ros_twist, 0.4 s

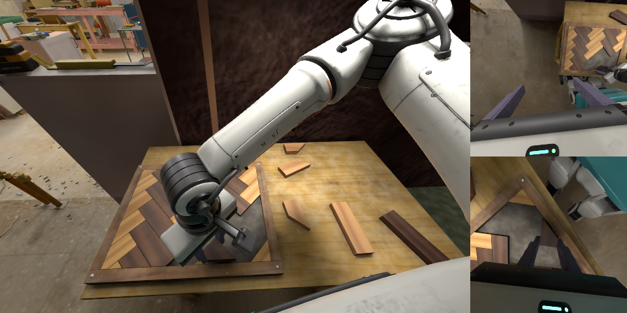R 281 5 56, 0 0 -100, -55 84 0, 45. L 360 377 449, 0 0 -100, 0 -100 0, 128. Base. Head -14 46. Camera 148 -19 490, 67 -17 -72, -24 -97 0

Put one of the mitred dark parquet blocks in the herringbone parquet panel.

right_twist: {linear: {x: -0.002, y: 0.000, z: -0.004}, angular: {x: 0.00, y: 0.00, z: 0.00}}
right_gripper: {position: 0.035}
left_twist: {linear: {x: 0.000, y: 0.000, z: 0.000}, angular: {x: 0.00, y: 0.00, z: 0.00}}
left_gripper: {position: 0.128}
cmd_vel: {linear: {x: 0.000, y: 0.000}, angular: {z: 0.000}}
head: {pan: 0.00, tilt: 0.00}
